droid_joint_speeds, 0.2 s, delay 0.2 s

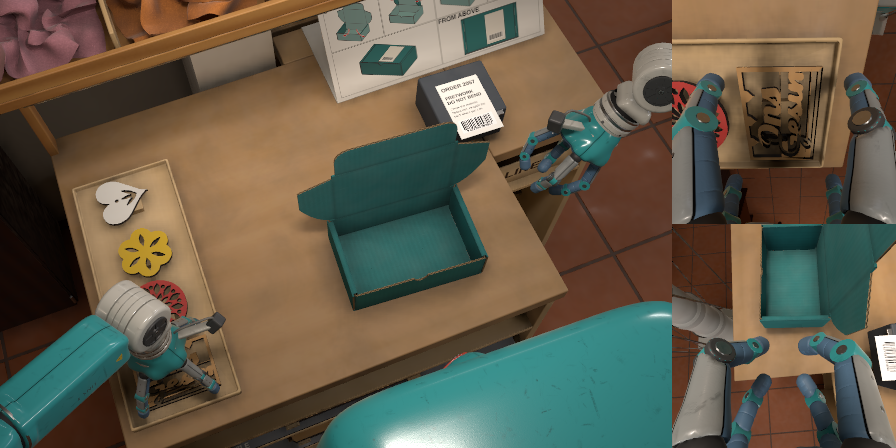R joints 66 82 -59 120 117 -60 95, 389 -218 193, 1 57 -82, 67 -62 -42, 40, tips 0 -27 124, 26 0 123, 0 27 123, -26 0 123. L joints 66 90 -81 128 -95 69 -81, 341 373 64, 0 1 -100, -70 -71 -1, 126, tips 0 73 123, 73 0 123, 0 -73 123, -73 0 123. Torso joints 467. Base. Camera -56 225 1168, 43 -13 -89, -33 -94 -2

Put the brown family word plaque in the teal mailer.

[0.00, 0.00, 0.00, 0.00, 0.00, 0.00, 0.00, 0.68, 0.000, 0.000, 0.000, 0.000, 0.000, 0.000, 0.000, 0.000, 0.000, 0.000, 0.000, 0.000, -0.15, -0.13, -0.06, -0.09, -0.20, -0.12, 0.06, 0.00, 0.000, 0.000, 0.000, 0.000, 0.000, 0.000, 0.000, 0.000, 0.000, 0.000, 0.000, 0.000, 0.000, 0.000, 0.000, 0.00]
